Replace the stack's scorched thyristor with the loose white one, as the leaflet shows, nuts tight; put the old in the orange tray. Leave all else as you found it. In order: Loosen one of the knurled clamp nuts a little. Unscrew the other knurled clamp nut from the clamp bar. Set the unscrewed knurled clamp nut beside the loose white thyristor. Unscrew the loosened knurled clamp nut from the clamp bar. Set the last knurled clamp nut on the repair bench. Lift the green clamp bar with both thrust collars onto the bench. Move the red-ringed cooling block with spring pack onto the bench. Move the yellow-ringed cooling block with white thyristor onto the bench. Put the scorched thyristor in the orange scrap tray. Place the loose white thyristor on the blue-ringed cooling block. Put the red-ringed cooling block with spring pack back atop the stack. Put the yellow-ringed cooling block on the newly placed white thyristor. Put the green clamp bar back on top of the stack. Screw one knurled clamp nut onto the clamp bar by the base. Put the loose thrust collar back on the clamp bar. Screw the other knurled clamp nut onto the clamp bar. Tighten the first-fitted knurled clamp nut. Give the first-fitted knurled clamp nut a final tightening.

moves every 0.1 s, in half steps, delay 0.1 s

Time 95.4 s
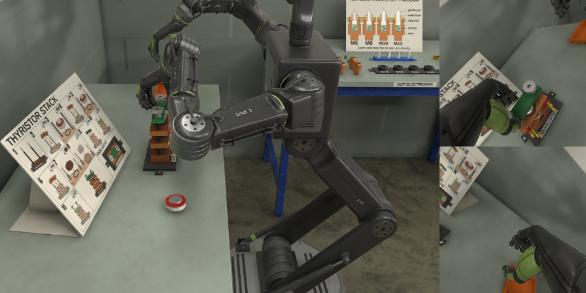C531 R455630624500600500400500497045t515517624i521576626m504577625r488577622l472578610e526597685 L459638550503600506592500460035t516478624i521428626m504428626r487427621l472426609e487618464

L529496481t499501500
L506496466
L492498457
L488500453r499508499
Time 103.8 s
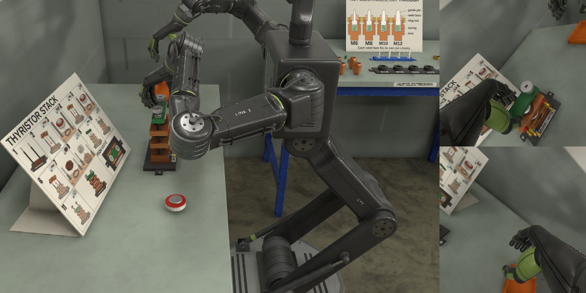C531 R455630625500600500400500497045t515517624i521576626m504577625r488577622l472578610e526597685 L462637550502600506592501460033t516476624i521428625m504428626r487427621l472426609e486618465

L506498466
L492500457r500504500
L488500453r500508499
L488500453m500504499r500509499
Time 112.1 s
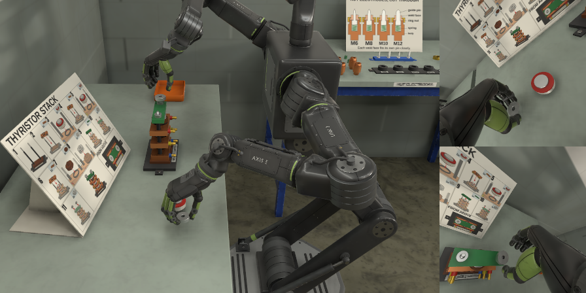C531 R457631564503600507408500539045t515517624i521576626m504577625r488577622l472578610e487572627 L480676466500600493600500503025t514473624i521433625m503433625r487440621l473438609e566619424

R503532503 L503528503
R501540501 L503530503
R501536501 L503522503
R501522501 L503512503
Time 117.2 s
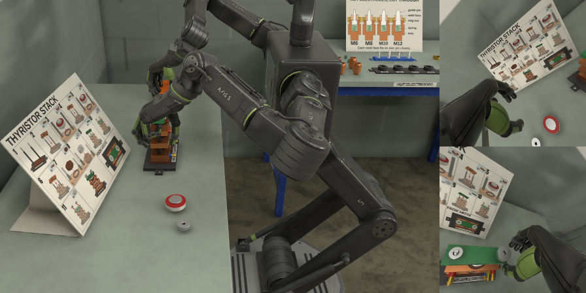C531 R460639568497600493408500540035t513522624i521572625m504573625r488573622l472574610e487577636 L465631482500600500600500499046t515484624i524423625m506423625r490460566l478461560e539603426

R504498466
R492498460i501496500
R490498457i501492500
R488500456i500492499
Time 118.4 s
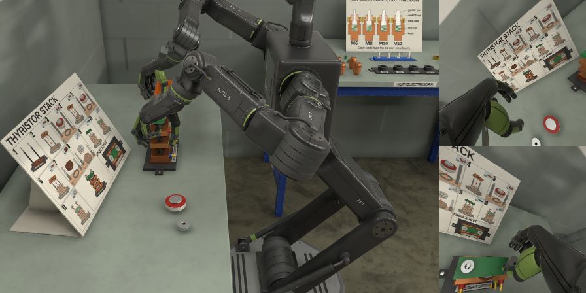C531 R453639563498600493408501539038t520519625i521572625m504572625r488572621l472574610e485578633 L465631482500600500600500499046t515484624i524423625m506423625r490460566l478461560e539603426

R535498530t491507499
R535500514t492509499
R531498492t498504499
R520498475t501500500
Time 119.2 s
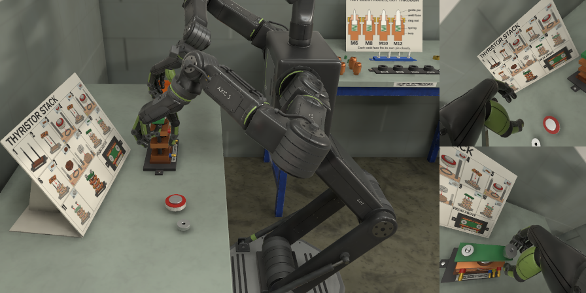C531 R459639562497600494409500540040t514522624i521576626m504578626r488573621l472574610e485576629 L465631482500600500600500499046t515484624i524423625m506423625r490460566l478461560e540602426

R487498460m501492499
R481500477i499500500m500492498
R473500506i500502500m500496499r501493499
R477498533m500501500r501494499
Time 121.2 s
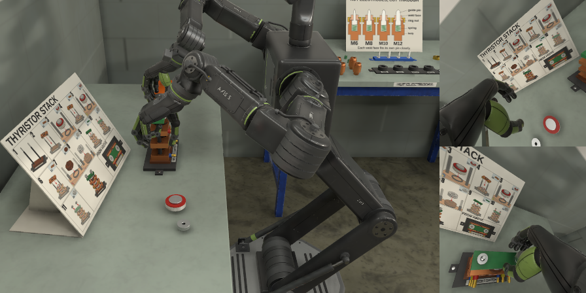C531 R455639555498600494408500539034t515522624i521571626m504571625r487575622l472574610e484577626 L465631482500600501600500499046t515484624i524423625m506423625r490460566l478461560e540602426

R489498546r500499500
R503498547503500500500
R513496543510500496500
R521498527516500493500r500501500
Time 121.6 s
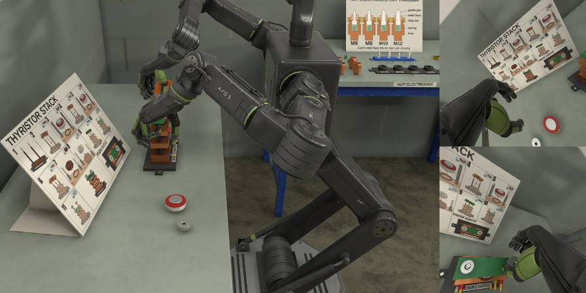C531 R453639564498600495408500539040t522518624i521572626m504572625r488572621l472574610e486577632 L465631482500600500600500499046t515484624i524423625m506423625r490460566l478461560e540602426

R524498502519500493500t491506500
R519498488514500495500t491509499
R509498489507500496500t495507499
Rt500501500
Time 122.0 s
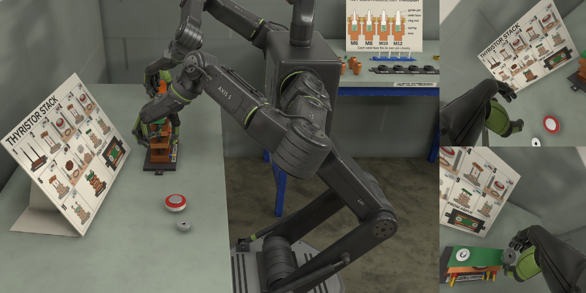C531 R457639564503600505408500540035t513522624i521572626m504573625r488573621l472574610e485575627 L465631482500600500600500499046t515484624i524423625m506423625r490460566l478461560e539602426

Rt502499500
Rt503499500
Rt502499500
hold
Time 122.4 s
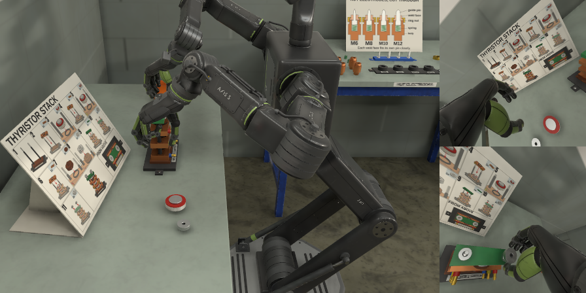C531 R457639564503600506408501540036t515522624i521572626m504573625r488573621l472574610e485575627 L465631482500600500600500499046t515484624i524423625m506423625r490460566l478461560e540602426

L504498502
hold
hold
hold
R511498497493500504500
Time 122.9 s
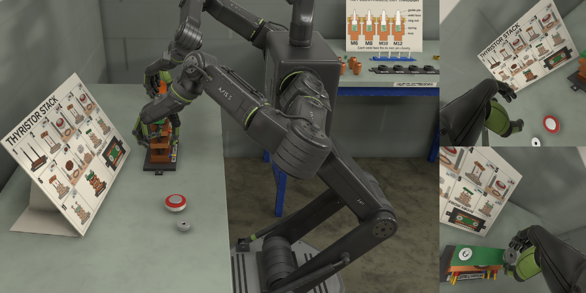C531 R457639564503600506408501540036t515521624i521572626m504573625r488573621l472574610e485575627 L466631482500600500600500499046t515484624i524423625m506423625r490460566l478461560e540602426

R517498489487500507500
R510498479483500508500
R502500468483500508500
R494500462m500495499
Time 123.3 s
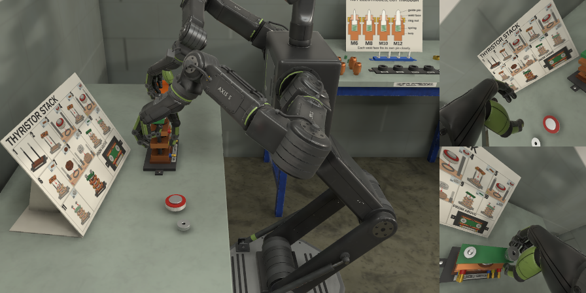C531 R458639562499600498408500540039t515521624i521574626m504577626r488573621l472574610e485575628 L465631482500600500600500499046t515484624i524423625m506423625r490460566l478461560e540602426

R487500466m500492499
R478500491497498500500m500493499r501495500
R473498521m500499500r501493499
R482498542
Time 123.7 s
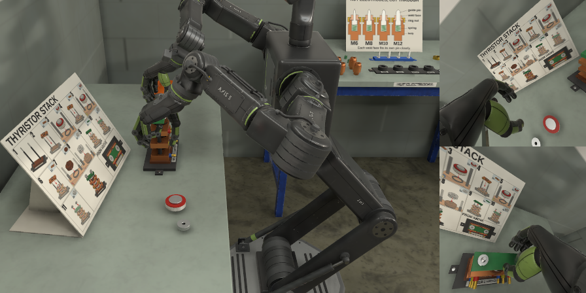C531 R454639556497600493408500539035t515521624i521573626m504570625r488574622l472574610e484577627 L466631481500600501600500499046t515484624i524423625m506423625r490460566l478461560e540603426

R497498549m500502500r500499500
R509498547r500501500
R519498543
R530498535t492505500
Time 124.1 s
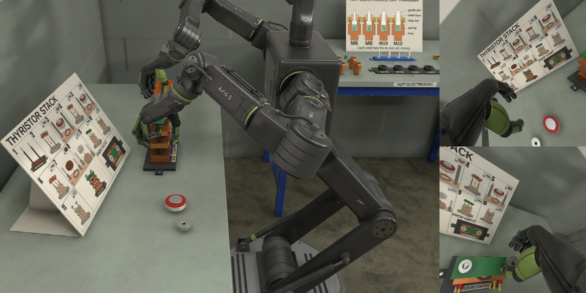C531 R454639565497600492408500539042t522515625i521573626m504572625r488572621l472574610e486578636 L466631482500600500600500499046t515484624i524423625m506423625r490460566l478461560e540602426

R536498523t491509499e511486512
R534498504t494509499
R527498482t500502500
R512498469501500499500t502499500
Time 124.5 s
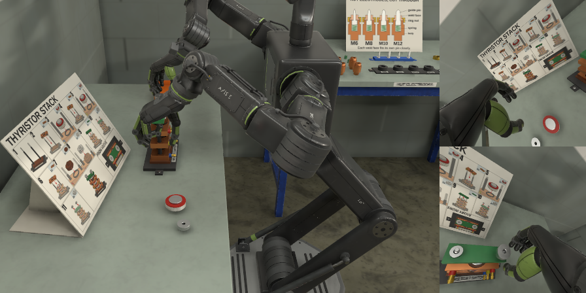C531 R460639568497600493408500540034t513523624i521573626m504572625r488573621l472574610e487575636 L466631482500600500600500499046t515484624i524423625m506423625r490460566l478461560e540602426

R497498462
R490500457i501493499
R490498457i500491499
R488498459i500493499m501494499
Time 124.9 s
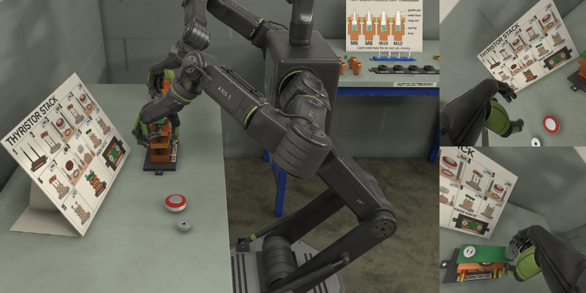C531 R458639561497600494409500540039t515522624i521573626m503579626r488573621l472574610e485575628 L465631482500600500600500499046t515484624i524423625m506423625r490460566l478461560e540602426

R484500466i500499500m501492499
R478500491i500502500m501493499
R474500522m500499500r501493499
R482498542m500501500r500497500
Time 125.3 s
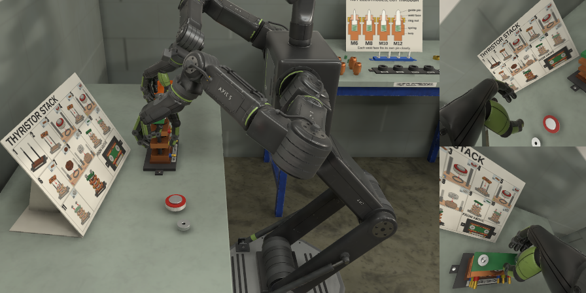C531 R454639556497600494408500540034t515522624i521571625m504570625r488573621l472574610e484577627 L466631481500600501600500499046t515484624i524423625m506423625r490460566l478461560e540602426

R498498547r500499500
R509496547m500501500r500501500
R519498543
R529498536t493504499
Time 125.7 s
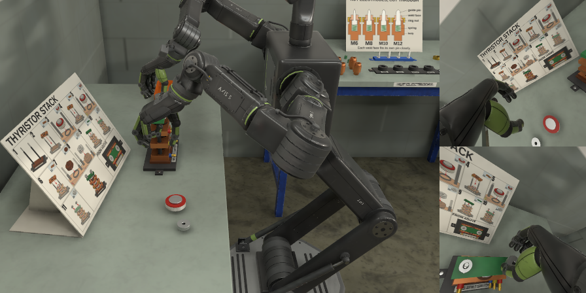C531 R454639564497600493408501540041t522516625i521572625m504572625r488572621l472574610e486577635 L466631482500600501600500499046t515484624i524423625m506423625r490460566l478461560e540602426

R536498523t491508499
R532498502t494508499
R527498482t499502500
R512498469t502499500
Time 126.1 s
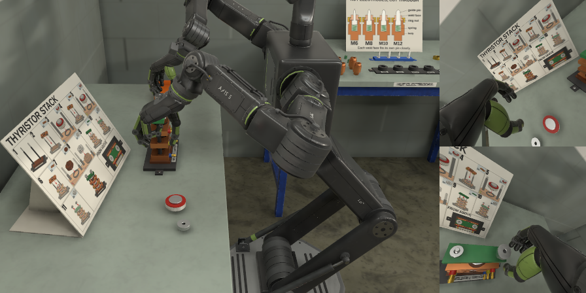C531 R460639568497600493408500540035t513523624i521572625m504572625r488573621l472574610e487576636 L466631482500600500600500499046t515484624i524423625m506423625r490460566l478461560e540602426

R498498463
R491498459i501493499
R490500457i501491500
R488500459m501494499
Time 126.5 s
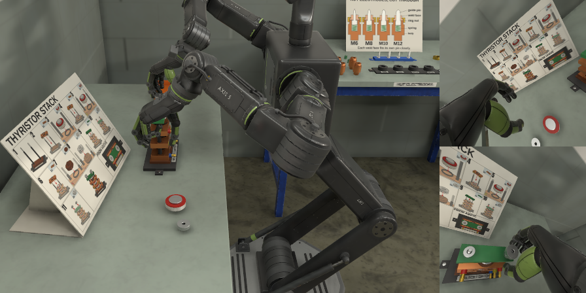C531 R458638561497600494409500540040t515521624i521574625m503579626r488573621l472574610e485576628 L465631482500600500600500499046t515484624i524423625m506423625r490460566l478461560e540602426

R484500466i500499500m501492498
R478500491i500501500m500493499
R474498519i499502500m500499500r501493500
R482498542r500497500 L501496504
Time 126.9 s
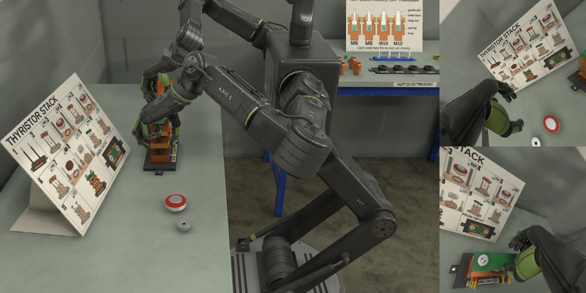C531 R454639556498600494408500540034t515521624i521571625m504570625r488573621l472574610e484577627 L466631481500600501600500499046t515484624i524423625m506423625r490460566l478461560e540602426

R497498549i500501500r500499500e512496541
R510498548m500501500r500501500
R519498543
R528498535t493505500
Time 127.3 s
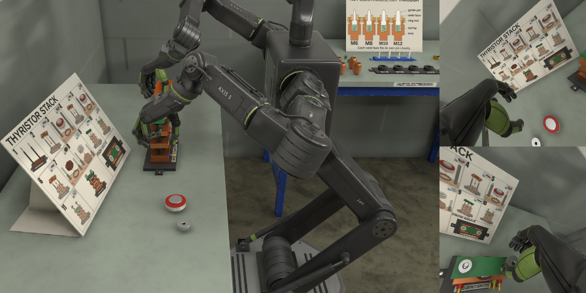C531 R454639565497600493408501540042t522515625i521572625m504572625r488572622l472574610e487576635 L466631482500600501600500499046t515484624i524423625m506423625r490460566l478461560e540602426

R535498522t491509500
R534498501t494508499
R527498482t499502500
R512498469t502499500
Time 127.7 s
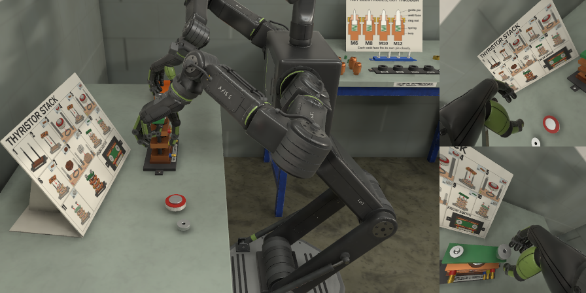C531 R460639568497600493408500540034t512523624i521573626m504572625r488572622l472574610e487575636 L465631482500600500600500499046t515484624i524423625m506423625r490460566l478461560e540602426

R498498463
R491498459i500493499
R488498456i500491499
R487500457i500493499m501494499
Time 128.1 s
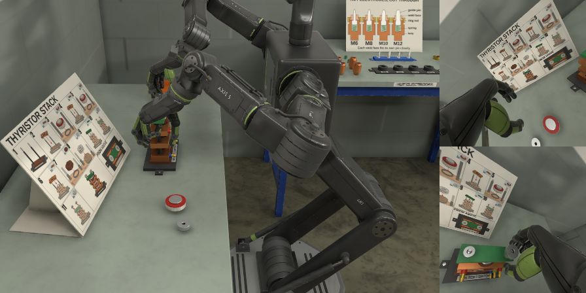C531 R458638561497600494409500540040t515522624i521574625m503579626r488573622l472574610e485575628 L465631482500600500600500499046t515484624i524423625m506423625r490460566l478461560e540602426

R485500464i500499500m501492499
R479500492i500501500m500495499
R473500523i500502500m500499500r500494499
R482498545m500501500
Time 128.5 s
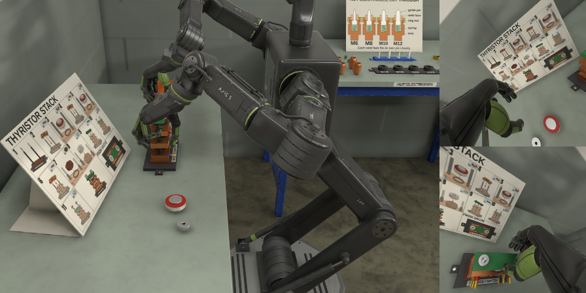C531 R454638556497600494408500540034t515522624i521571625m504571625r488573622l472574610e484577627 L466631481500600501600500499046t515484624i524423625m506423625r490460566l478461560e540602426

R499498548r500499500
R510498545r500501500
R517498541
R526498533t495506499
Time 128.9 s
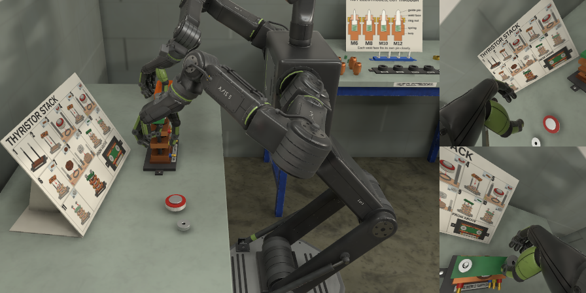C531 R454638565498600493408501540043t519514625i521572625m504572625r488572621l472574610e486577635 L466631482500600500600500499046t515484624i524423625m506423625r490460566l478461560e540602426

R533498521t496509499
R534498501t498508499e506486494
R527498482t500502500
R512498469t501499500
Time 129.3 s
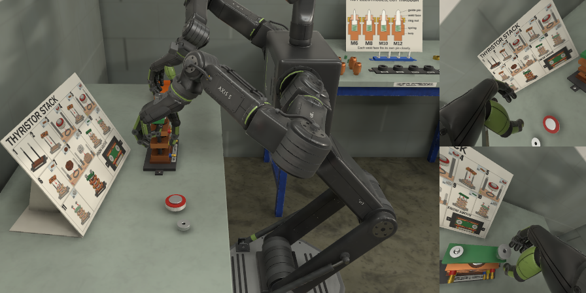C531 R460638568497600493408500540034t513523624i521572625m504572625r488573621l472574610e488575636 L465631482500600500600500499046t515484624i524423625m506423625r490460566l478461560e540602426

R498498463i500498500
R490500460i500493500
R490500460i500491500
R490500460m500493499
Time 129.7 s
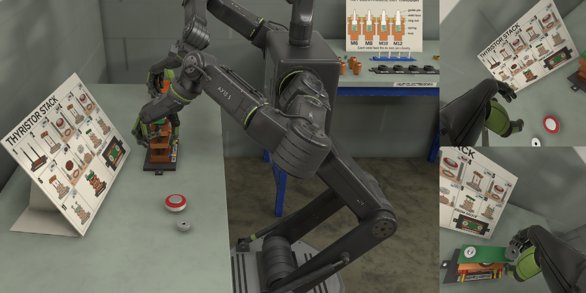C531 R458638561497600494408500540039t514522624i521573626m504579626r488573621l472574610e485575628 L465631482500600500600500499046t515484624i524423625m506423625r490460566l478461560e540602426

R487500469i500499500m500492499
R479500495i500502500m500494499r501494499
R473500523m500499500r500493499
R482498542m500502500r500496500
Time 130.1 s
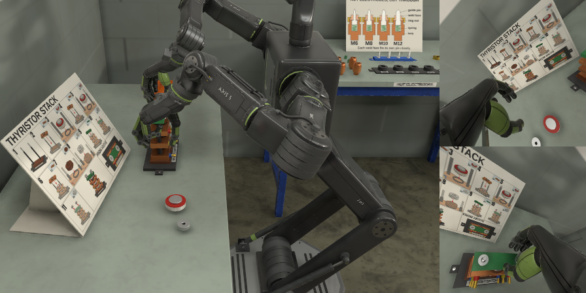C531 R454638556497600494408500540034t515522624i521571626m504570625r488573621l472574610e484576627 L466631481500600501600500499046t515484624i524423625m506423625r490460566l478461560e540602426

R498498547r500500501
R509498544506500497500r500501500
R516498537514500495500
R519498515519500493500r500501500
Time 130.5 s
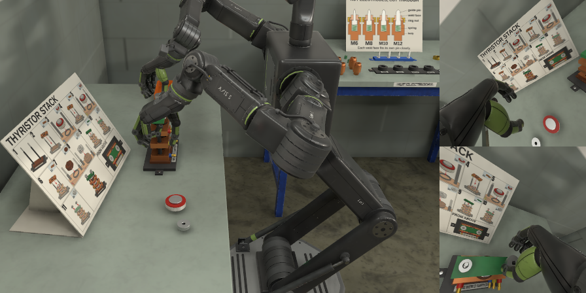C531 R454638565499600496408501540043t519514625i521572626m504572625r488572622l472574610e486576633 L466631482500600500600500499046t515484624i524423625m506423625r490460566l478461560e540602426

R519498491519500493500t495509499
R513498485t498508499
R506498492504500499500t500504500
Rt501500500
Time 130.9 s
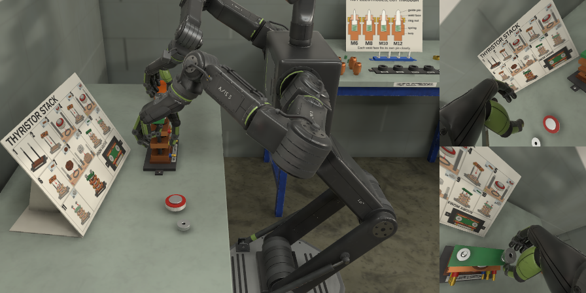C531 R457638564503600506408500540035t514522624i521572626m504572625r488573622l472574610e485575627 L465631482500600500600500499046t515484624i524423625m506423625r490460566l478461560e540602426

hold
Rt501498500
hold
Rt501504500i500494499m500496500r500495500l500496500
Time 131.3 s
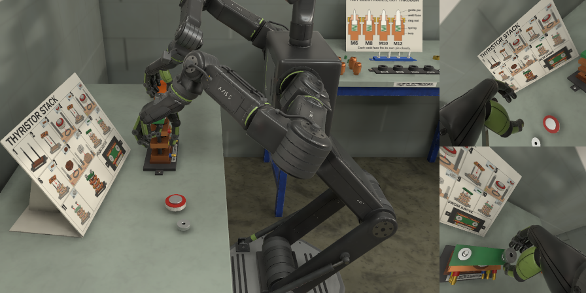C531 R457638564503600506408500540036t515521624i521572626m504572625r488573622l472574610e485574627 L466631482500600500600500499046t515484624i524423625m506423625r490460566l478461560e540602426

Rt500504500 L501496501
Rt500504500i500495500m500496500r500495500l500496500
Rt500499500i500501500m500496500r500495500l500495499 L503498503
Rm500496500r500495500l500494499
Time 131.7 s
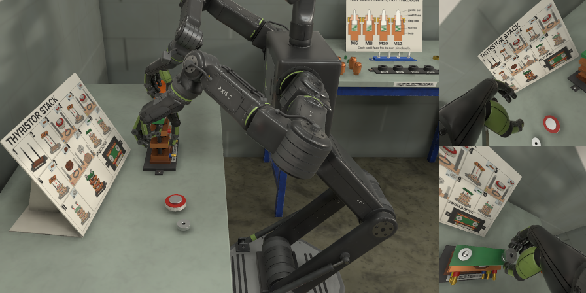C531 R457638564503600506408500540030t515524624i521569626m504568625r488567622l472569609e485574627 L466631482500600500600500499046t515484624i524423625m506423625r490460566l478461560e540602426

Rm500495500r500495500l500494500
Rt500505500i500497500m500499500r500498500l500498500
Rt501515497i500492499m500498499
R504498502500490500500
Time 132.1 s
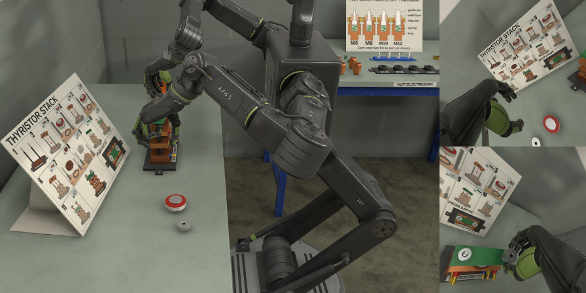C531 R457638564503600506408500540028t515524624i521568625m504566625r488563622l472564609e485574627 L466631482500600500600500499046t515484624i524423625m506423625r490460566l478461560e540602426

R501498501500474500500t501514496i499493498m500496498
R501498504499458501500t501515496i499490497m501494498
R501498504499444501500t501518495i499489497
R503496503500436500500e513512560
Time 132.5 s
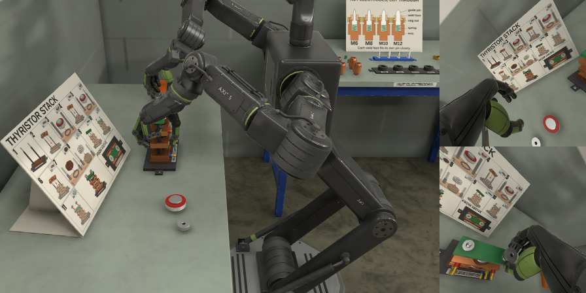C531 R457638564501600507401500512026t515526624i521568625m504566625r488563622l472565609e486576634 L466631482500600501600500499046t515484624i524423625m506423625r490460566l478461560e540602426

R501496501500432500500t502521494i500488497m500493498
R500496503499430501500t502524492i499486496m500492497
R501496504499430501500t502527491i499485496
R501496504499432501500
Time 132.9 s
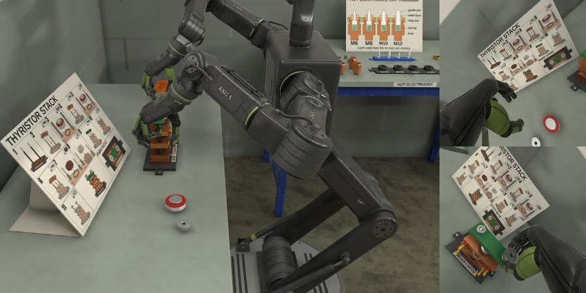C531 R457638564498600507408500462026t515526624i521568625m504566625r488563622l472565609e489581647 L466631482500600500600500499046t515484624i524423625m506423625r490460566l478461560e540602426

R500494503499438501500t502526491i499485495e513526546
R500492503497450500500
R500488503499462499500
R500484503500476500500 L500498511
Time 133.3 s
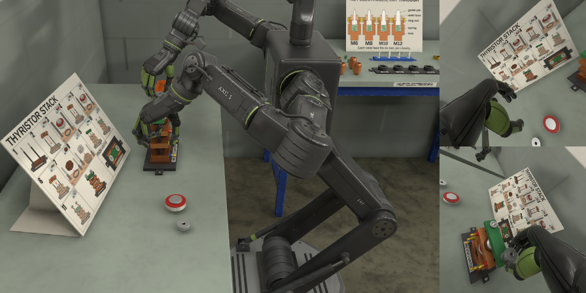C531 R457637564496600505429500430025t516527624i521568625m504567625r488563622l472565609e492586655 L466631482500600500600500499046t515484624i524423625m506423625r490460566l478461560e540602426

R501476501500488500500t501521493i500486496 L499498528
R507470516499504499500t500516495i500488497m501493497 L497496552
R508466543500520500500t501518495 L493496579
R510472571500532500500t501521493i499486496m501492497 L489496596
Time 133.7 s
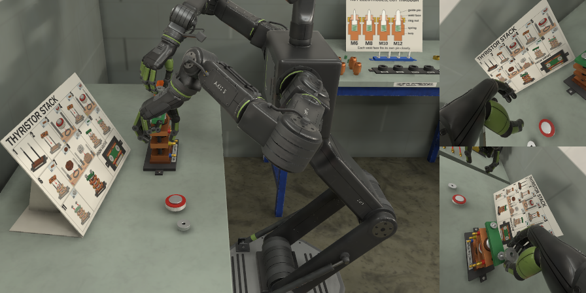C531 R458631568496600505428501431026t515527624i522568625m504567625r488563622l472565609e494585658 L464631492500600501600500499046t515484624i524423625m506423625r490460566l478461560e532598429

R512486594500542500500t502524492i499485496e552494558 L491498603
R513498604500548500500t502525491i499484495m500491497e558500561 L489498604
R515502605500550500500e557508556 L489498602
R515504602500548500500e554516551 L491496600499500501500
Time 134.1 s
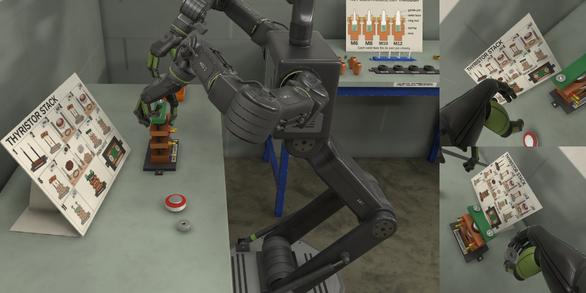C531 R460630589497600506409500458025t515527623i522568625m504567625r488563622l472565609e506585670 L462631514500600500600500499046t515484624i524423625m506423625r490460566l478461560e513588441

R513506601501548499500e554518548 L489498599
R512522594501546499500e547524541 L489498599
R511546581501540499500 L489498599
R509572558501528499500 L488498597
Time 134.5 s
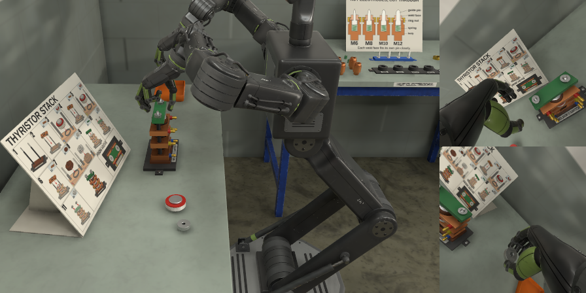C531 R462636608500600506400500490025t515527623i522568625m503567625r488563622l472565609e517591680 L459631535500600499600500499046t515484624i524423625m506423625r490460566l478461560e498581459

R505590534503516500500 L489498596e453480592
R503598511 L491502578e467484576
R503600500 L495508552
R503600497 L498510527
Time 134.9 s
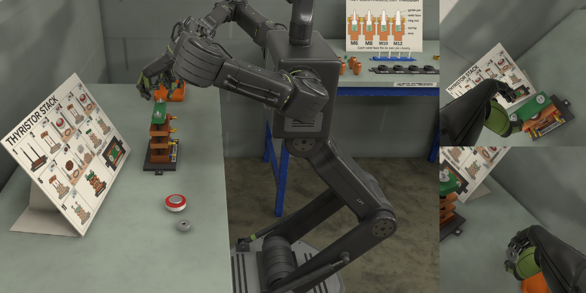C531 R463654613500600506400500497025t515528623i522568625m503567625r488563622l472565609e518598682 L457632552500600499600500499046t515484624i524423625m506423625r490460566l478461560e491578473

R503600497 L503506509
R501586499e485526495
R501562499501502501500e485518495 L503498497
R501536499
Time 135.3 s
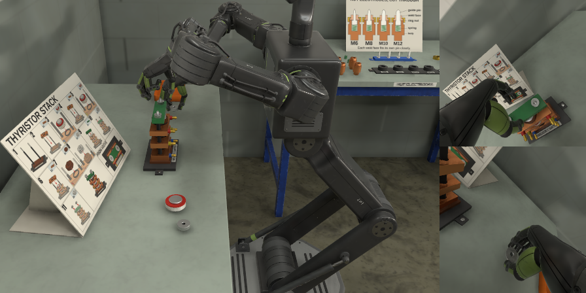C531 R463674613500600506400501497025t515528623i522568625m503567625r488563622l472565609e514605681 L457633554500600500600500499046t515484624i524423625m506423625r490460566l478461560e489579477

R501514499
hold
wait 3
R503496497 L502498496
R503496494
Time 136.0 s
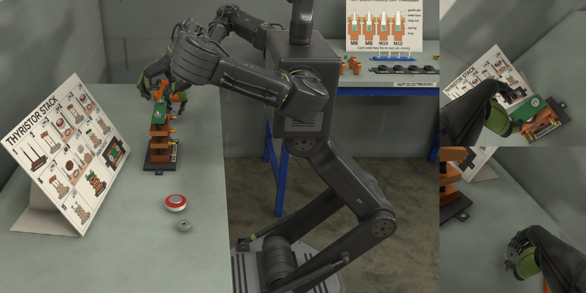C531 R463677613500600507400500498025t515528623i522568625m503567625r488563622l472565609e513607681 L457633554500600500600500499046t515484624i524423625m506423625r490460566l478461560e489578477

hold
hold
hold
R504514499 L503510497
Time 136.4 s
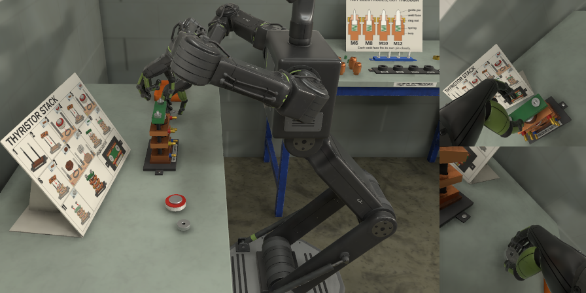C531 R463677613500600507400500498025t515528623i522568625m503567625r488563622l472565609e512607680 L457633554500600500600500499046t515484624i524423625m506423625r490460566l478461560e489578476

R506528497500498503500 L503524497
R504530499 L503538497500498500500
R503520500 L503546500
R501510499 L503542500
